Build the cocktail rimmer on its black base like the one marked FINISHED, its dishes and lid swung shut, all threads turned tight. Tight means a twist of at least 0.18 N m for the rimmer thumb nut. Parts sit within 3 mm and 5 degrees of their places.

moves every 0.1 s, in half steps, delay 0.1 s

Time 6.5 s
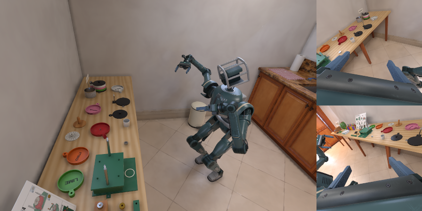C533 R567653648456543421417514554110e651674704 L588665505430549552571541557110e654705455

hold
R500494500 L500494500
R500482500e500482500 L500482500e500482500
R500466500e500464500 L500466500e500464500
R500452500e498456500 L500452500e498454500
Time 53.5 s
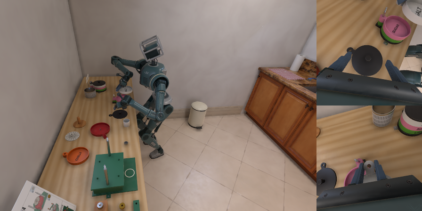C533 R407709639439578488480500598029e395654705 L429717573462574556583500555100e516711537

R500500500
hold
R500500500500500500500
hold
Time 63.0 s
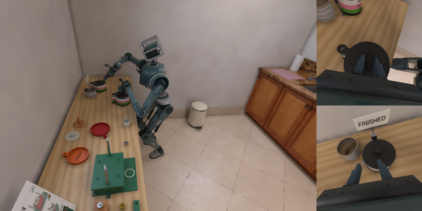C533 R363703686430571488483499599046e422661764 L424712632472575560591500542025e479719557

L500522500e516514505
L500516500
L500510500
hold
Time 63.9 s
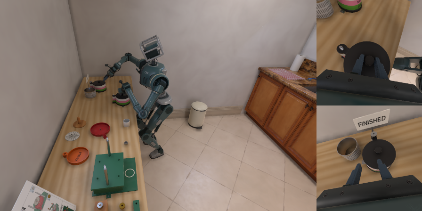C533 R363703686430571488483499599046e422661764 L424716632472575560591500542035e482721558

hold
hold
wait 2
L504486492
L509470480500498500514
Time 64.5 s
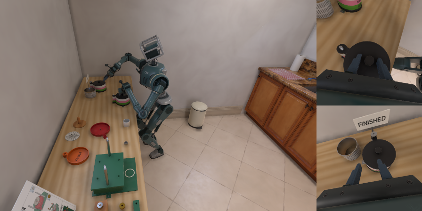C533 R363703686430571488483499599046e422661764 L424716632472575560591500542046e482721558

L515456458500490500500
L516450435498476498500
L509470412494450492500
L501496392492424488500e541488461
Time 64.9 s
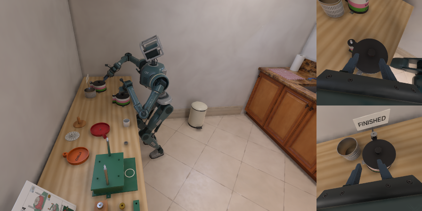C533 R363703686430571488483499599046e422661764 L427707621465576555584500554060e483717552

Re500494500 L494512382492412488500e547476453
L492514380492410486500e540462447
L498514380494410484500e538442441
L508516382496410484500e538434441
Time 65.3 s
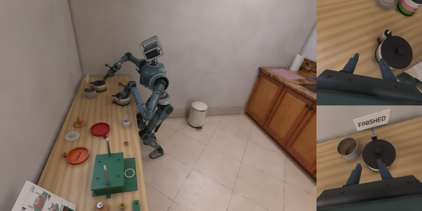C533 R363703686430571488483499599046e422660764 L426709596448583520534498594060e493712542

L522516385500410484500e540428445
L535514391503410484500e542424449
L545514395506410486500e545418457
L549514396508410486500e547430467
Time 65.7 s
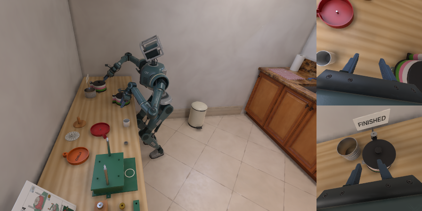C533 R363703686430571488483499599046e422660764 L432712571456589486467498594060e502696530

L543514399510410486500e539452479
L535514399512408488500e534464485
L531514397514408490500e532470489
L527514399514410494500e528480493
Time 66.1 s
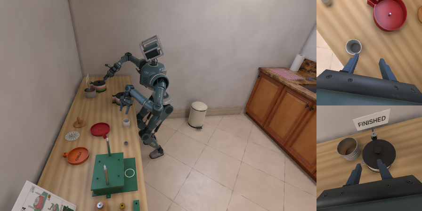C533 R363703686430571488483499599046e422660764 L440715551477593472419498559060e511684524

L527514401514410496500
L525514401516410498500
L523514403516412501500
L523514403514412504500
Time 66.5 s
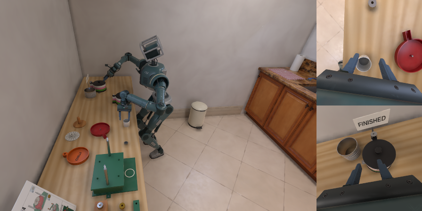C533 R363703686430571488483499599046e422660764 L446719527502597477401499486060e516681523

L521512403514410506500
L519512403512410510500
L517512403510410512500
L517514403508412512500
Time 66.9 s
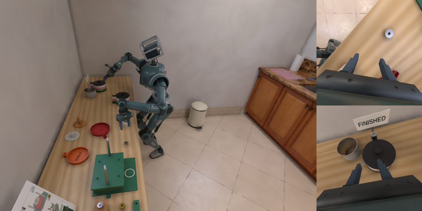C533 R363703686430571488483499599046e422660764 L451721505508599491432499426060e519680523

L513514408506416512500
L511512416504424512500
L508508438502444510500
L505504460500466506500
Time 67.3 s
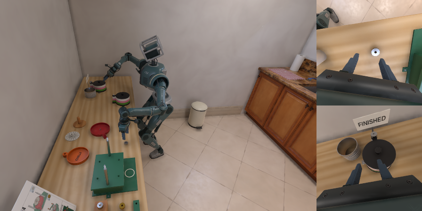C533 R363703686430571488483499599046e422660764 L454724488503600500481500402060e518681523

L501502480500482502500
L500500490500492502500
hold
hold
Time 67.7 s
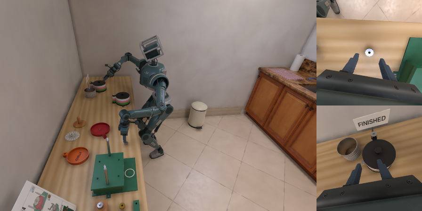C533 R363703686430571488483499599046e422660764 L455724482500600501499501400060e517681523

hold
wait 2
L502512500500500500486
L502524502
L502534502498500498500
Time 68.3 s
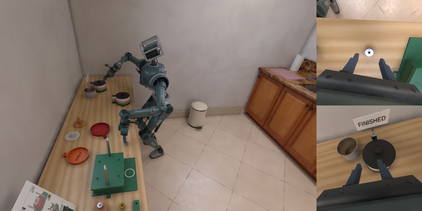C533 R363703686430571488483499599046e422660764 L455725482500600501499501400059e517681523

L502540502
L502540500
L500532500
L500526500
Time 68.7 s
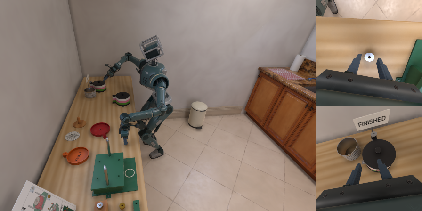C533 R363703686430571488483499599046e422660764 L455733483500600500499500400046e518683524

L500520500
L500512500
L500506500
hold
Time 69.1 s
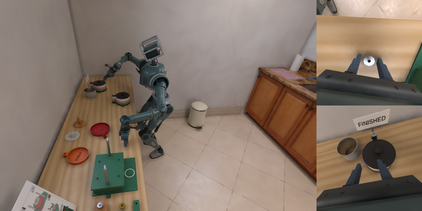C533 R363703686430571488483499599046e422660764 L455738483500600500499500400046e518684524

hold
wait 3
L498500500500498500460
L498500500500498500460
L500500500500500500460
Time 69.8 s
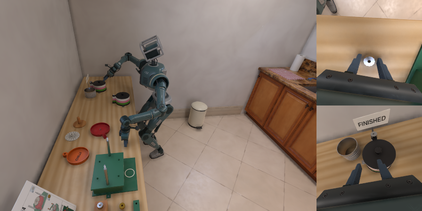C533 R363703686430571488483499599046e422660764 L455738483500600500499500400045e518685524

L500500500500500500464
hold
hold
L500490500500502500500
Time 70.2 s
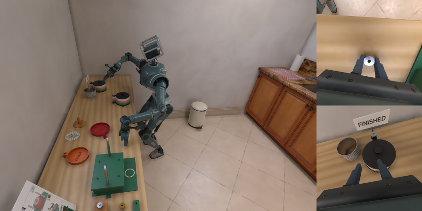C533 R363703686430571488483499599046e422660764 L455738483500600500500500400029e518685524

L500476502500506500500
L496454510500512500500
L493434526500520500500
L484432549500526500500
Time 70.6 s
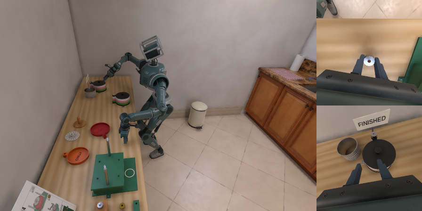C533 R363703686430571488483499599046e422660764 L454731484500600500493500400029e518683524

L474448575500530500500
L467466591500530500500
L467476597502528500500
L465482601502526500500
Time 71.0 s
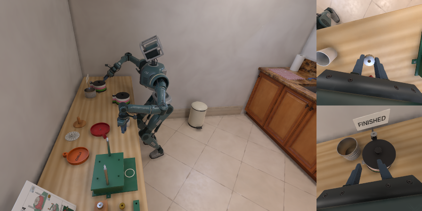C533 R363703686430571488483499599046e422660764 L449721501500600499471499404029e519681523

L463484601502526500500
L463484599500528498500
L465484599500528500500e464500501
L465484599502528500500e460492501
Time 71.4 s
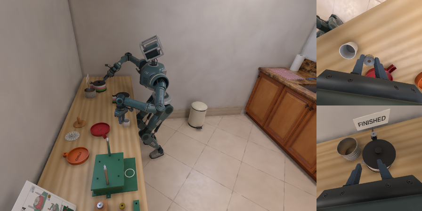C533 R363703686430571489483499599046e422660764 L441717523500600499452499412029e514683524

L463486601502528500500e452486501
L463488601502528500500e446482504
L463488601502528500500e442480506
L463488601502528500500e440476508
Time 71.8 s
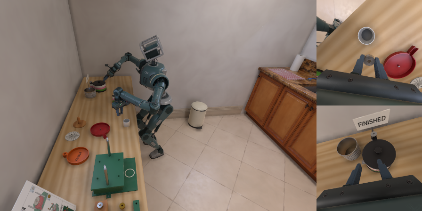C533 R363703686430571489483499599046e422660764 L433714545500600500435500424029e504680524

L465490601500526500500e432476514
L465490601500526500500e431474518
L463492601502528500500e425478526
L463492601502528500500e423474532
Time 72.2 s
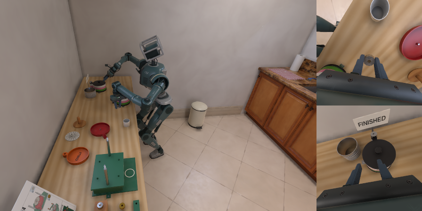C533 R363703686430571489483499599046e422660764 L425712567501600499421500439029e489675527

L463494601500528502500e421478540
L463496601500528502500
L465498601502528500500
L465498601502528500500
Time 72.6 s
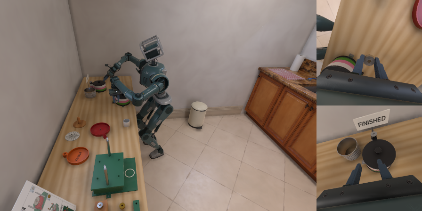C533 R363703686430571489483499599046e422660764 L417711589500600500410500457029e472671536

L465498601500528500500
L465498601500528502500
L463500601500528502500
L465502597502526500500
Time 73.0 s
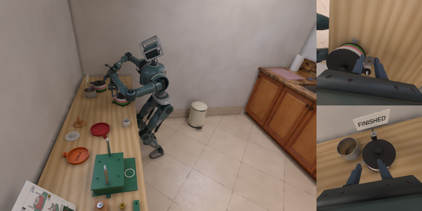C533 R363703686430571489483499599046e422660764 L410711611500600499403500478029e456670550

L467502593502524500500
L474502577500522502500
L484502551500514502500
L489500526502508500500
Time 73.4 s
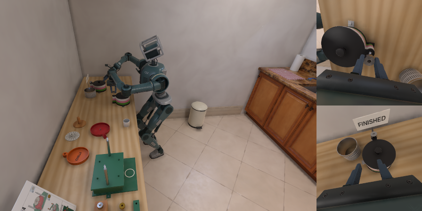C533 R363703686430571488483499599046e422660764 L403711629500600499400500495029e446669567

L494500512
L498500506
hold
hold
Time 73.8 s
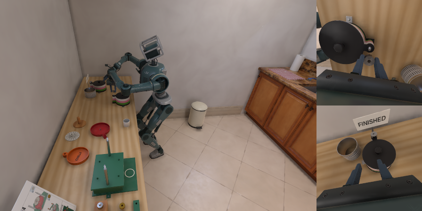C533 R363703686430571488483499599046e422660764 L402711632501600500400501497029e444669571

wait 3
L503500484
L505500470498500502500
L505506472
L503510482
L502516490
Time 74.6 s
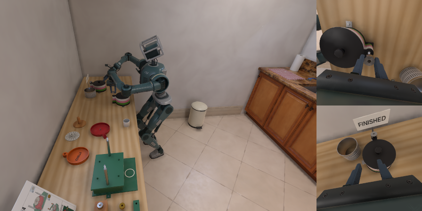C533 R363703686430571488483499599046e422660764 L403712627500600500400499497029e446669567

L502518496
L502518500
L500516500
hold
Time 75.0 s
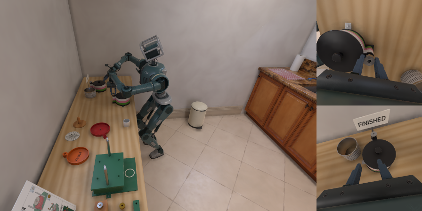C533 R363703686430571488483499599046e422660764 L403715626500600499400500497029e447671565

hold
hold
L500504500500522500500
L500504500500550500500
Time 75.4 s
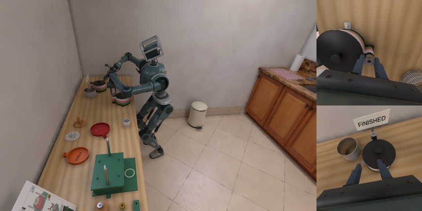C533 R363703686430571488483499599046e422660764 L403716626500600500400500499029e447672565

L500504500500576500500
L500504500500596500500
L500504500500604502500
L500504500500606502500
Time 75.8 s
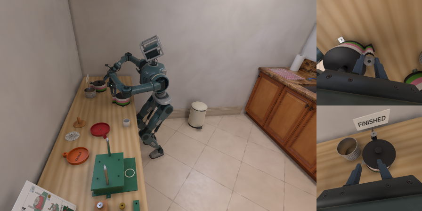C533 R363703686430571488483499599046e422660764 L403716626500600500417500555029e447671565

L500504500500608502500
L500504500500608500500
L500504500500606502500
L500504500500606502500
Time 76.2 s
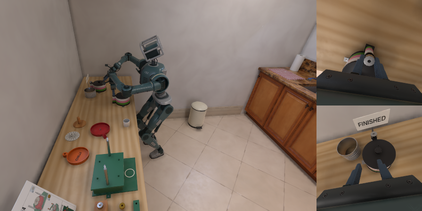C533 R363703686430571488483499599046e422660764 L403716626500600500480500598029e447670565

L500504500498606500500
L500504498498608500500
L500504498500606502500
L500504498500606502500
